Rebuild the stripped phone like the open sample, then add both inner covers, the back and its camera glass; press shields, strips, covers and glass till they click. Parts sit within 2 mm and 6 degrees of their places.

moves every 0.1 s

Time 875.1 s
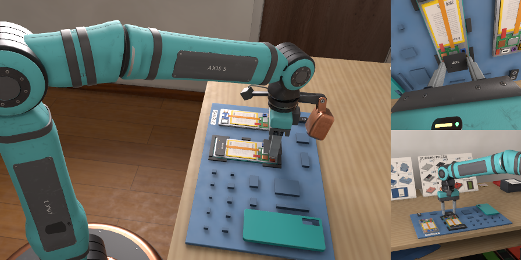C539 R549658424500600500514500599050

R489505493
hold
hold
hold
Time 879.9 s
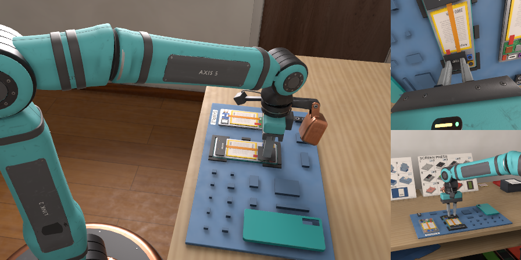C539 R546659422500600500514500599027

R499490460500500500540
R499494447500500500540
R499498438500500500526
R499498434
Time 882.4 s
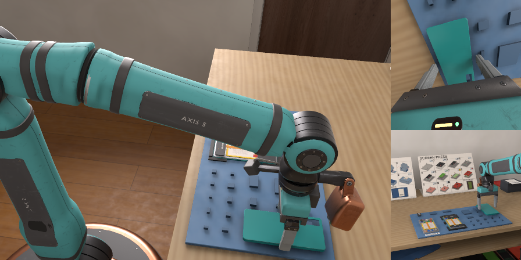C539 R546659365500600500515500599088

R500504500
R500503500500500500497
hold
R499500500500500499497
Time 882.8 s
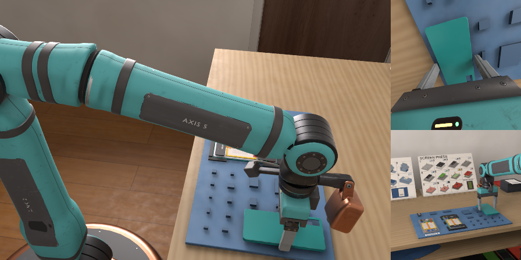C539 R547661365499600500515500599082

hold
R499499500500500500497
hold
R499499500500500500497
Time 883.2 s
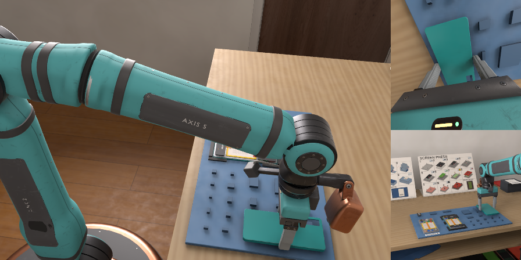C539 R547661365500600500515500599077

hold
R499499501500500500497
R499496501
R499491500
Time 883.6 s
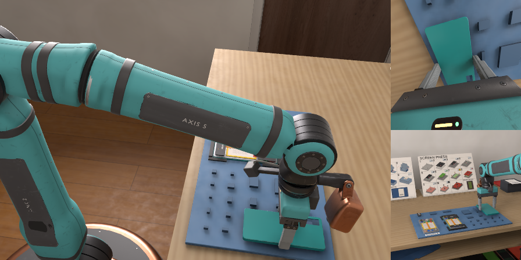C539 R546660365499600500515500599077

R498488504
R496489513
R494492527
R491495542
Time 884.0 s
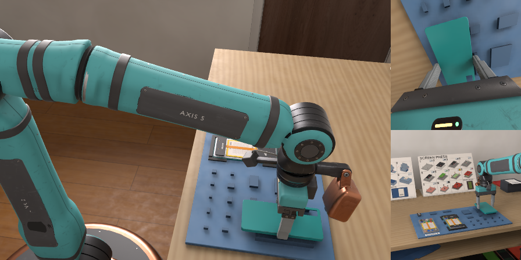C539 R545657370500600500515500599077

R488497553
R487499558
R486499559
R487499560
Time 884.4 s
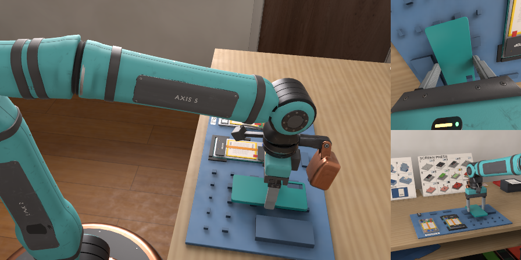C539 R541657389500600499515501599077

R486499560
R487499560
R486499560
R487499560
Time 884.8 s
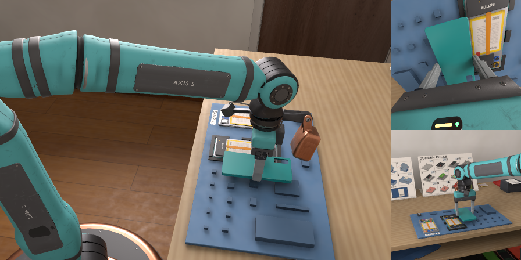C539 R537657409500600499515501599077

R487500556
R489502548
R492504536
R495505524
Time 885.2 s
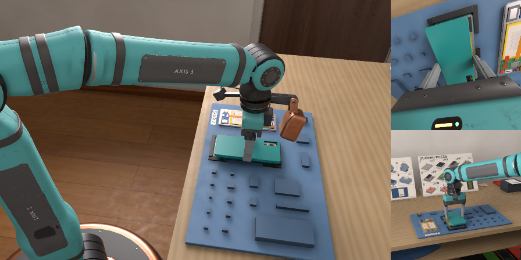C539 R534658425500600499515501599077

R497505513
hold
hold
hold
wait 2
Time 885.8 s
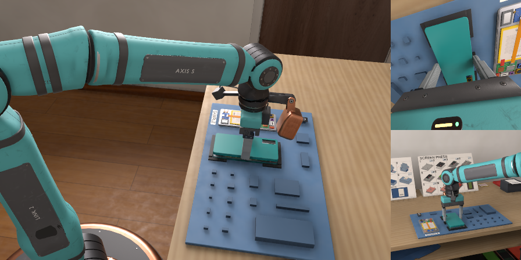C539 R534659427499600500515500599077

hold
R499498499
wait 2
R499502499
R499504499
R499505499
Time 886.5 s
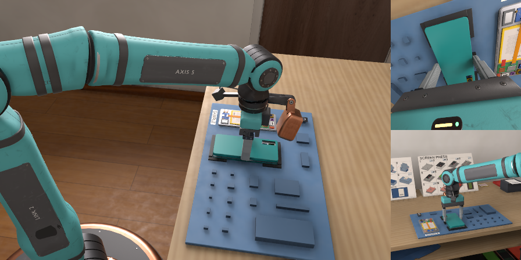C539 R534660427499600500515500599077

R499503500
R499502500
hold
hold
hold
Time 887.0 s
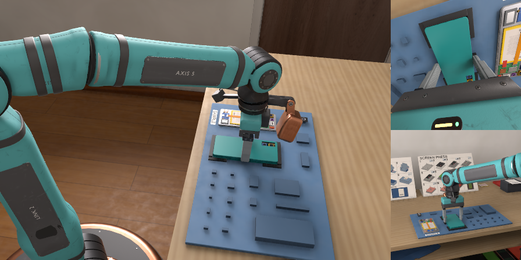C539 R534661427500600500515500599077

R499499499500500500504
hold
hold
hold
R499497500
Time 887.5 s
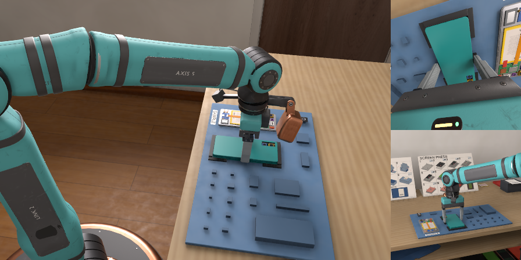C539 R534661427499600500515500599081

R499494500
R499493500
hold
hold
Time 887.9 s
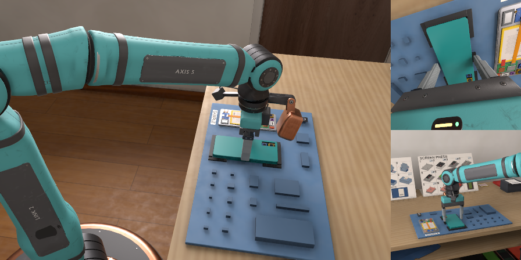C539 R534660427499600500515500599081

hold
hold
R499498499500500499466
hold
hold
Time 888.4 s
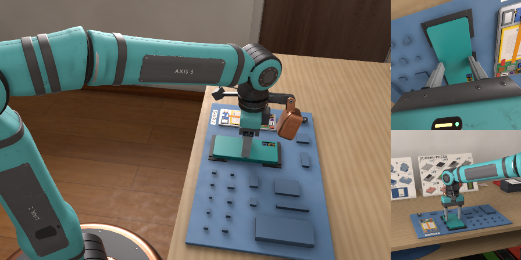C539 R534660427500600500515500599048

R499499500
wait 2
R499500500
R499501500
R499504500
